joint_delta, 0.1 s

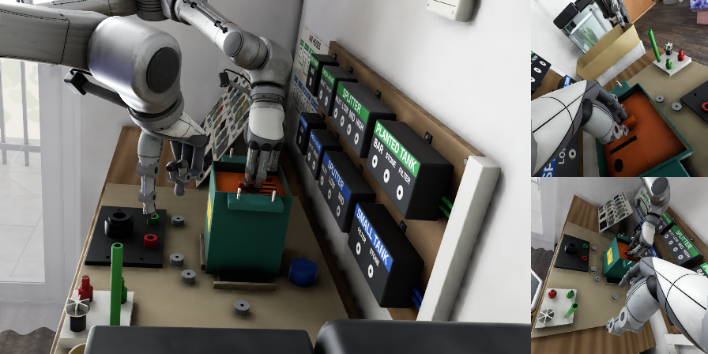R joints 125 93 -113 131 118 -45 -9, 511 -265 278, -1 -4 -100, 51 86 -4, 46, tips 11 7 134, 16 92 135, 6 47 80, -11 44 71. L joints 103 41 -92 84 131 -50 -40, 675 -8 198, 1 4 -100, 0 100 4, 11, tips 16 -36 135, 26 -63 135, 7 -63 136, -11 -46 61. Torso joints 656. Base. Camera 516 -941 623, 18 90 -40, 98 -13 14

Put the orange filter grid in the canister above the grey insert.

R460522532517604480303486t502511500i500490500m500500500r500500500 L546555476554509516559508t499504500i500495500m500495500r500501502 B500500500
